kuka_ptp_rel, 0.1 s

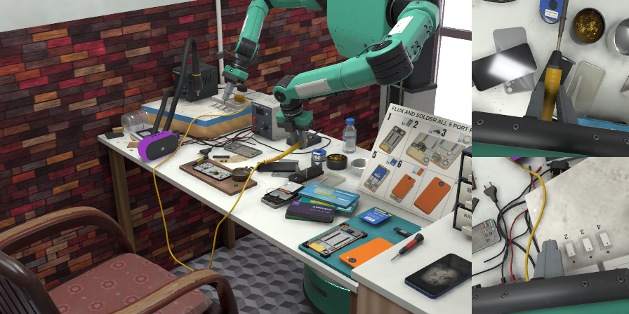R joints 49 80 -81 128 -143 52 61, 471 -374 140, 49 4 -87, 8 -100 -1, 0. L joints 81 39 -110 109 -87 69 -83, 448 141 119, -28 -9 -96, -48 87 6, 17. Torso joints 732. Base. Camera 1414 1669 872, -39 -83 -40, -89 45 -4

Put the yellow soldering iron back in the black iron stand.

L: PTP_REL {A1 -0.05, A2 0.06, A3 -0.52, A4 0.42, A5 0.22, A6 0.00, A7 -3.69}
L: GRIP(0.0)
